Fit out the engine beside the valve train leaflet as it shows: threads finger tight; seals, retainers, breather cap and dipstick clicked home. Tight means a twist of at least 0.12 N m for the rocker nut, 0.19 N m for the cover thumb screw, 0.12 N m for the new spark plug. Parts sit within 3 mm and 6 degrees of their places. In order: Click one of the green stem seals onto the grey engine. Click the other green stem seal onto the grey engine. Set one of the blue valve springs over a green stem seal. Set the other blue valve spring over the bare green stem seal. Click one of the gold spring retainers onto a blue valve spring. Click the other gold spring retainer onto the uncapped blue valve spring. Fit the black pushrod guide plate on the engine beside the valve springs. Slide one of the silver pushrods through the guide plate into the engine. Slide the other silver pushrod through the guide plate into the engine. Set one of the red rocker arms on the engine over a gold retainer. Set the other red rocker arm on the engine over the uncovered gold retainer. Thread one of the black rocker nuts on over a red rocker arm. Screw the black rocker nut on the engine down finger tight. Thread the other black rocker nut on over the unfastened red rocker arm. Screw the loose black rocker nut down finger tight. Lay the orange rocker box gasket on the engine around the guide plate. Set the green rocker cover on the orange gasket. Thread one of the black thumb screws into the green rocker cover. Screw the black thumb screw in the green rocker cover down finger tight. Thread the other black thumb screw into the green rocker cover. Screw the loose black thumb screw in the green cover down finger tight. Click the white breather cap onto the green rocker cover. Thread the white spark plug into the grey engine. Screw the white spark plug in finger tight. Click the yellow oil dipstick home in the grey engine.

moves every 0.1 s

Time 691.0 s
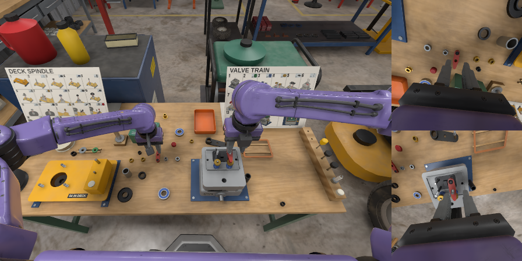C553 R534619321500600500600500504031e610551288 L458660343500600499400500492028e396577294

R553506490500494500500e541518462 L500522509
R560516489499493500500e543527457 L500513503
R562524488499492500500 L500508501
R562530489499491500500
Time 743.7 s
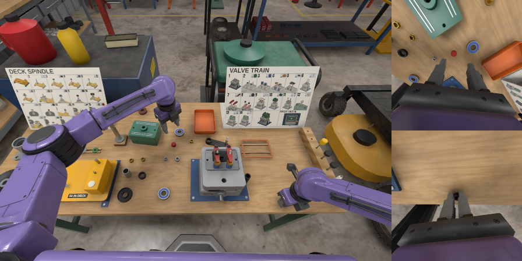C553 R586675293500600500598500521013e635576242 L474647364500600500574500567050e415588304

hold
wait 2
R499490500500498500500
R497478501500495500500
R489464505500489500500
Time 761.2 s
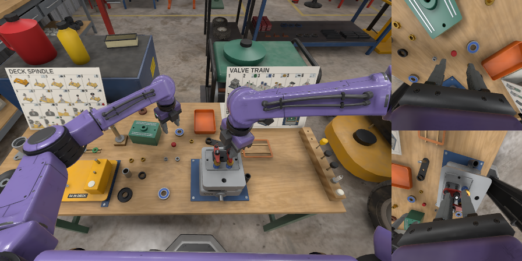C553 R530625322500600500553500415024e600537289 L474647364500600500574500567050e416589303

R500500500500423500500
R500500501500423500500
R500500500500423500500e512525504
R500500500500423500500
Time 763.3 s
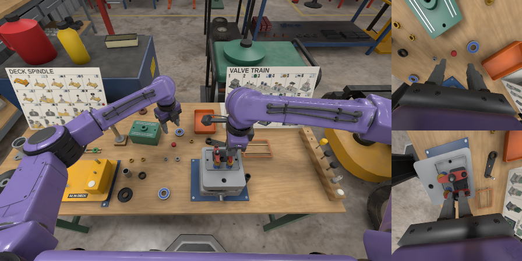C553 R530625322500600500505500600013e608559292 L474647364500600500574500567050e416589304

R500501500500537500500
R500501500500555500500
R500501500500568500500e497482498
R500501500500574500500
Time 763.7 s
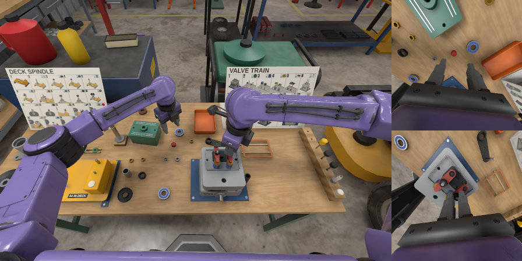C553 R530625323500600500558500581013e607556292 L474647364500600500574500567050e416589304

R500501499500577500500e494481498
R500501499500577500500
R500501499500577500500
R500501499500577500500e492478497
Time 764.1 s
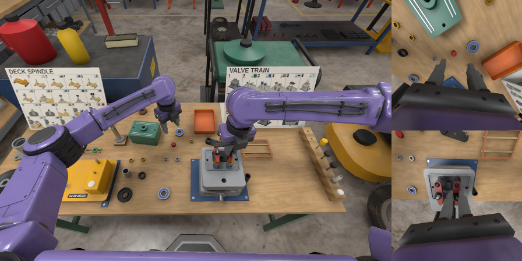C553 R530625322500600500599500512013e605549291 L474647364500600500574500567050e416589303

R500501499500578500500
R500501499500578500500
R499501499500578500500e488476496
R499501499500577500500
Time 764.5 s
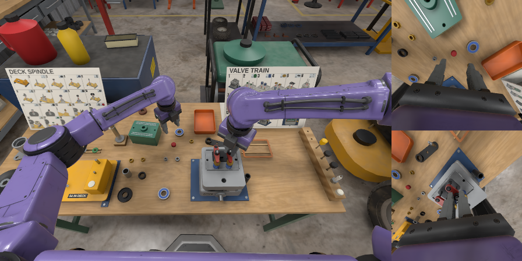C553 R530625323500600500575500434013e602541290 L474647364500600500574500567050e416589304

R499501499500577500500
R499501499500577500500e483473494
R499501499500578500500
R499500500500578500500e479473493
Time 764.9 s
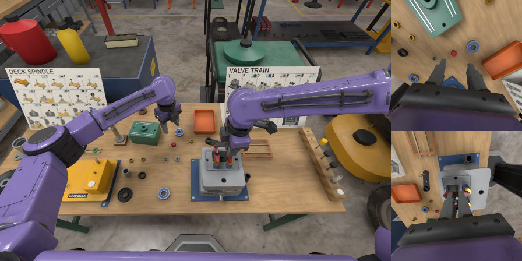C553 R530626322500600500501500400013e597533288 L474647364500600500574500567050e416589304

R499500500500578500500
R498500500500577500500
R498500500500577500500e471472489
R499500500500577500500
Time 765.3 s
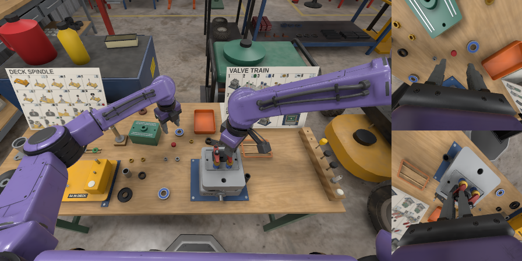C553 R530626322500600500426500432013e589524285 L474647364500600500574500567050e415589304

R499500500500578500500
R499500500500578500500e465475487
R499500501500578500500
R499500501500573500500
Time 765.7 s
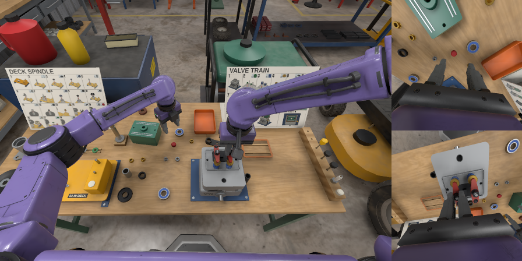C553 R530626322500600499400500510013e578516281 L474647364500600500574500567050e416589304

R499500501501554500500
hold
R500500501501513500500
hold
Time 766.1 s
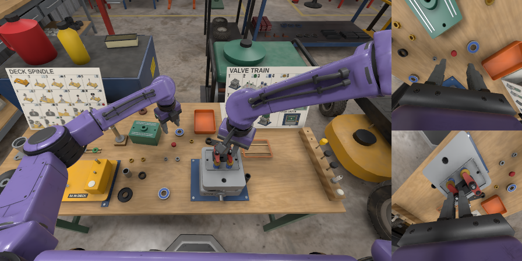C553 R530626322500600500411500545013e571512278 L474647364500600500574500567050e416589304

hold
hold
R500500501500500500511
hold
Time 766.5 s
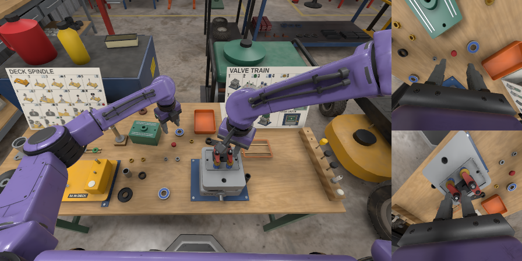C553 R530626322500600500411500546024e571512278 L474647364500600500574500567050e416589304

hold
hold
R500500499500496500500
R500500499500477500500e515507505
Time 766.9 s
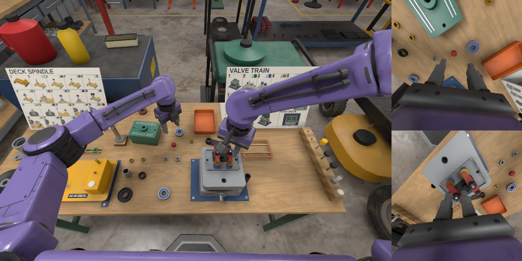C553 R530626322500600500410500544024e571512278 L474647364500600500574500567050e416589304

R500500499500454500500
R500500500500436500500
R500500501500427500500e538523515
R500500500500424500500
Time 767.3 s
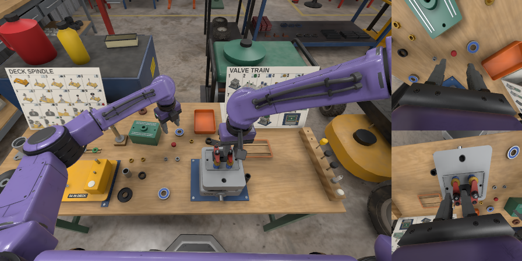C553 R530626322500600500402500480024e579517281 L474647364500600500574500567050e416589303

R500500500500423500500
R500500500500423500500e533529513
R500500500500423500500
R500500501500423500500
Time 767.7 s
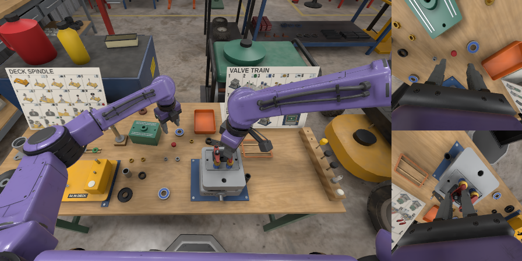C553 R530626322500600500450500414024e590525286 L474647364500600500574500567050e416589304

R501500501500423500500e524530510
R501500500500423500500
R500500500500423500500e522530508
R500500500500423500500
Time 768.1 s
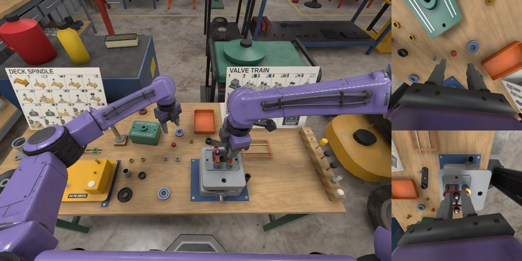C553 R530626322500600500530500405024e598534288 L474647364500600500574500567050e416589303

R500500500500423500500
R500500500500423500500e515527505
R500500500500423500500
R500500500500423500500
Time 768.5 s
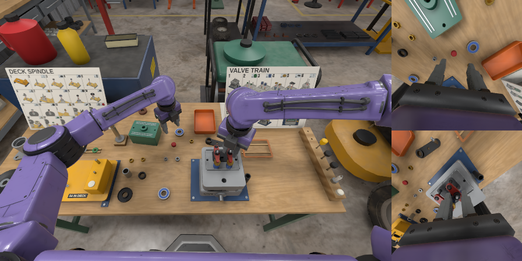C553 R530625322500600500591500459024e602543290 L474647364500600500574500567050e416589303

R500500500500423500500e511525504
R500500500500423500500
R500500500500423500500
R501500500500422500500e508524502
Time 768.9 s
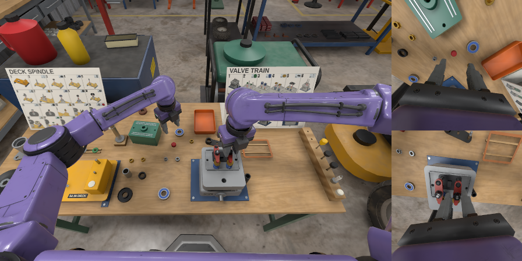C553 R530626322501600500592499540024e605550292 L474647364500600500574500567050e416589303

R500500500500422500500
R500500500499423500500
R500500500500425500500e505522502
R500500500500435500500
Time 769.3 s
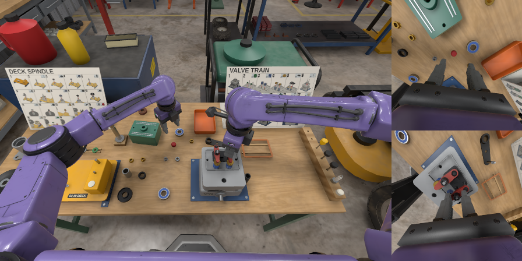C553 R530625322500600500533500594024e607557292 L474647364500600500574500567050e416589303

R500500500500447500500
R500500500500466500500
hold
R500500500
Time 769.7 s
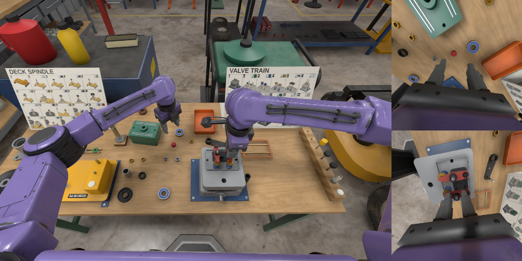C553 R530626322500600500496500600024e608561293 L474647364500600500574500567050e416589303

R500500500500498500476
hold
hold
R500500500
R500500500500501500500
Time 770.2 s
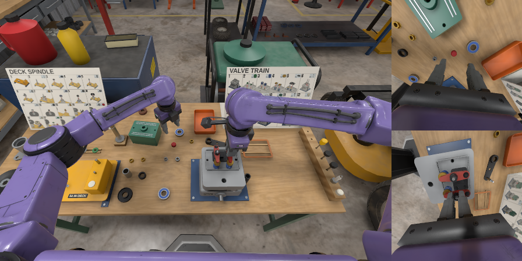C553 R530626322500600500495500600013e608561293 L474647364500600500574500567050e416589304

R500501500500508500500
R500501500500518500500
R500501500500537500500e500493499
R500501500500555500500
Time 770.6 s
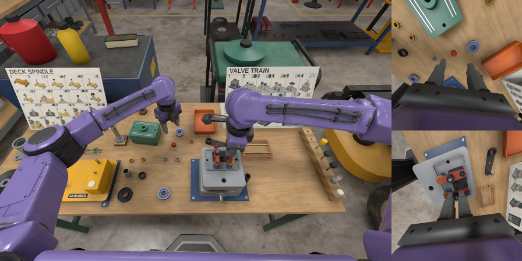C553 R530626322500600500518500598013e607559293 L474647364500600500574500567050e416589304

R500501500500568500500
R500501500500574500500e496481498
R500501500500576500500
R500501500500577500500
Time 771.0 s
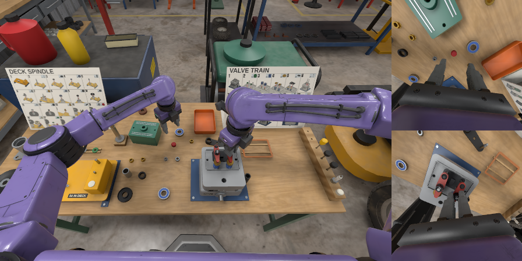C553 R530625323500600500582500557013e606554292 L474647364500600500574500567050e416589304

R500501500500578500500e494479497
R500501500500578500500
R500501500500578500500
R500501500500577500500e490478497
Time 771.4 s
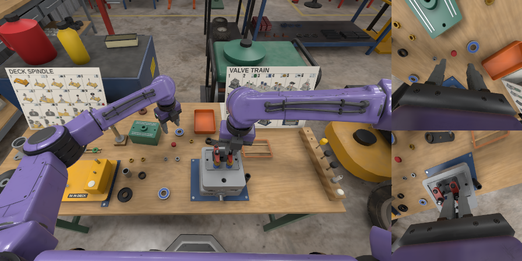C553 R530625323500600500597500476013e604546291 L474647364500600500574500567050e416589304

R499501500500577500500
R499501500500577500500e488477496
R499501500500577500500
R499501500500578500500e484474494
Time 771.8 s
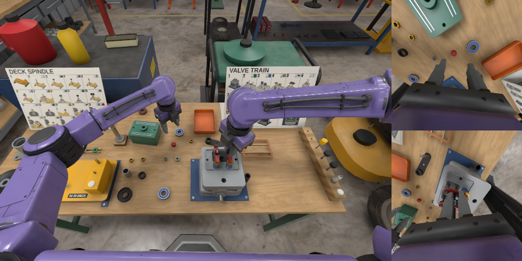C553 R530626323500600500548500412013e600539290 L474647364500600500574500567050e415589304

R499501500500578500500
R499501500500578500500e480473493
R499500500500577500500
R499500500500577500500e476472492
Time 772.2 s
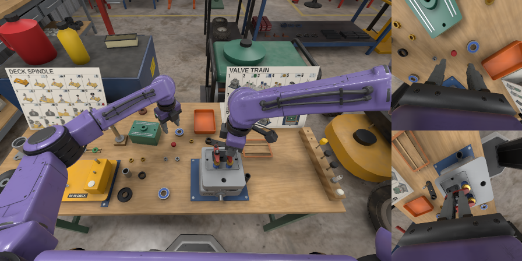C553 R530626322500600500467500406013e594530287 L474647364500600500574500567050e415589304

R499500500500577500500
R499500500500577500500e471472490
R499500500500578500500
R499500500500578500500
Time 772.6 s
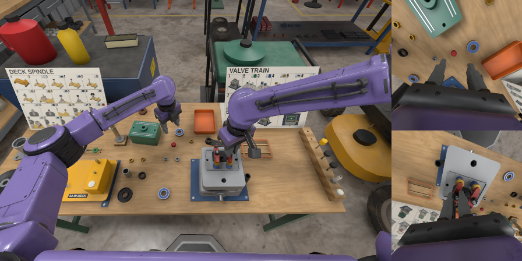C553 R530626322500600500408500462013e586521284 L474647364500600500574500567050e416589304

R499500500500578500500e463476486
R499500500500573500500
R499500500500554500500
hold
